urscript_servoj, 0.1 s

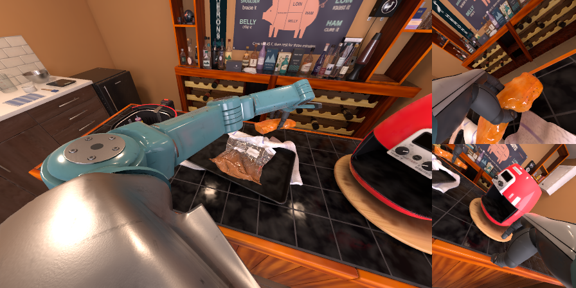R joints 90 77 -84 136 56 -57 51, 434 -250 309, 19 6 -98, 93 30 20, 26, tips 15 18 125, 15 75 125, 6 43 74. L joints 80 22 -65 45 32 -85 76, 665 341 229, 0 0 -100, -56 -83 0, 34, tips 15 -19 124, 21 -66 125, 3 -70 126. Torso joints 427. Base. Head 52 43. Camera 85 66 629, 45 58 -68, 79 -61 0
servoj([1.5657, 1.3504, -1.4613, 2.3666, 0.9823, -1.0027, 0.8829]) # right
rq_move(185) # right
set_thumb([0.015, 0.018, 0.125]) # right
set_index([0.015, 0.075, 0.125]) # right
set_middle([0.006, 0.043, 0.074]) # right
servoj([1.3907, 0.3886, -1.1426, 0.7928, 0.5573, -1.4893, 1.3222]) # left
rq_move(164) # left
set_thumb([0.015, -0.019, 0.124]) # left
set_index([0.021, -0.066, 0.125]) # left
set_middle([0.003, -0.070, 0.126]) # left
set_torso([0.427])
set_base([0.000, 0.000, 0.0000])
set_head([0.9118, 0.7500])

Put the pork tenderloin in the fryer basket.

servoj([1.5664, 1.3512, -1.4605, 2.3715, 0.9806, -1.0055, 0.8863]) # right
rq_move(186) # right
set_middle([0.006, 0.044, 0.074]) # right
servoj([1.3856, 0.4669, -1.1257, 0.9336, 0.5697, -1.5636, 1.3322]) # left
rq_move(204) # left
set_thumb([0.017, -0.045, 0.118]) # left
set_index([0.020, -0.048, 0.120]) # left
set_middle([0.004, -0.057, 0.122]) # left
set_base([0.000, 0.000, 0.0003])
set_head([0.9096, 0.7500])
